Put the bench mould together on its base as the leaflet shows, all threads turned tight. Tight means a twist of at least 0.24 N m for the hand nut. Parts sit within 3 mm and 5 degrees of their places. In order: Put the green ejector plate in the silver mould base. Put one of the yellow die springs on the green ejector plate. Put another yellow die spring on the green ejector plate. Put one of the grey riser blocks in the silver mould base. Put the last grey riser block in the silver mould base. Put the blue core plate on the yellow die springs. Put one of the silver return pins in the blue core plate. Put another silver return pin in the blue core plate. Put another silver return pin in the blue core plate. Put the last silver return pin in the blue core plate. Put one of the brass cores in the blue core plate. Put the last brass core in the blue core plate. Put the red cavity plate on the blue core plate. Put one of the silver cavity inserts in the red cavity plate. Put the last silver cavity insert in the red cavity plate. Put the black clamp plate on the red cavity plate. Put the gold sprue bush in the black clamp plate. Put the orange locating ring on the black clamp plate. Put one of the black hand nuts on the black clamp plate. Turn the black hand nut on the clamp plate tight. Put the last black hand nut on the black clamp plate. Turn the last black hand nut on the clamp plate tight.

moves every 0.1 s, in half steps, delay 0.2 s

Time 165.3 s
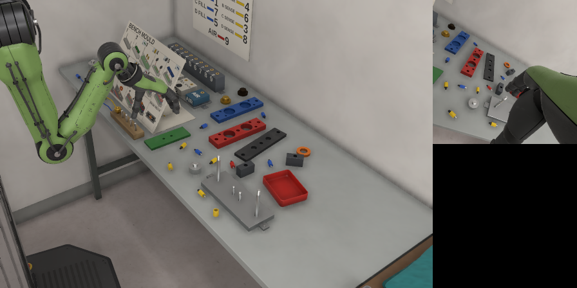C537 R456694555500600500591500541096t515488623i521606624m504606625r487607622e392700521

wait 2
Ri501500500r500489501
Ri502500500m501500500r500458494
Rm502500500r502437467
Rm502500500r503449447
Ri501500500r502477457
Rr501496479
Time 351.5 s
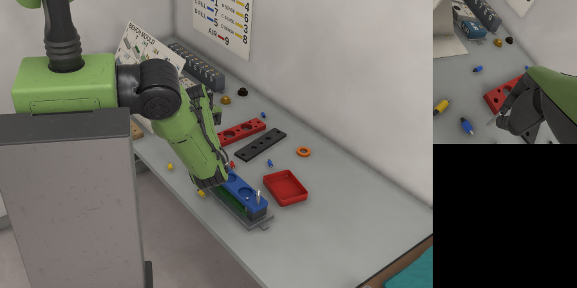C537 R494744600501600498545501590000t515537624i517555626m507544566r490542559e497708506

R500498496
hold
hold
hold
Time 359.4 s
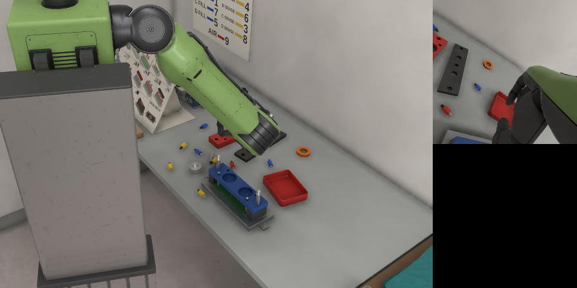C537 R510721577507599492592497540014t518526606i517567607m506543574r490540566e522667502

B559503532
B554502528
B545502522
R502498494500500500500 B535501518
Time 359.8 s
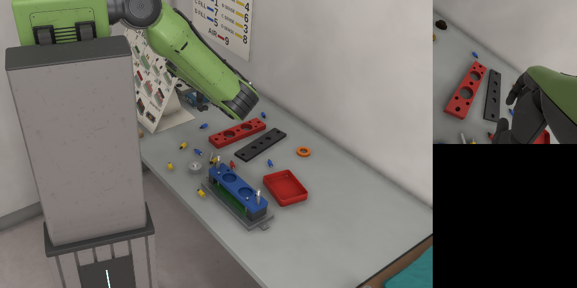C537 R495721605508599492588497547014t518526606i517567607m506543574r490540566e512668536

B522501510
B509501503
hold
hold
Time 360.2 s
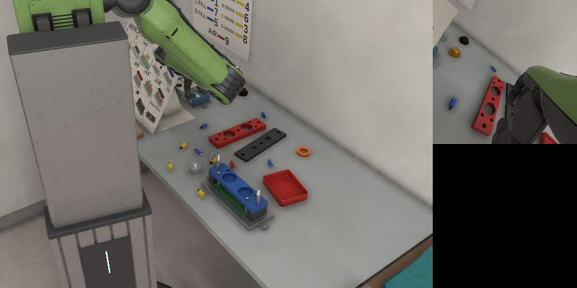C537 R487721618508599492586497551014t518526606i517567607m506543574r490540566e507668550

hold
hold
hold
hold
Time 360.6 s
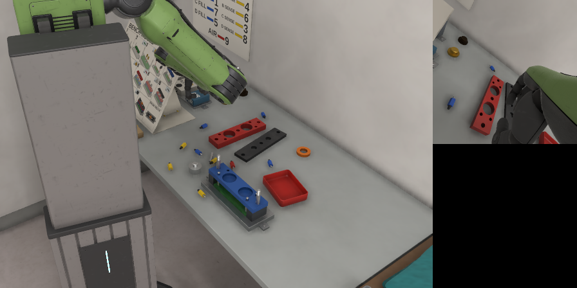C537 R488721617508599492586497550014t518526606i517567607m506543574r490540566e508668549

hold
R504494490496506496500 B500500500
R506494481490512493500
R514506467481512491500
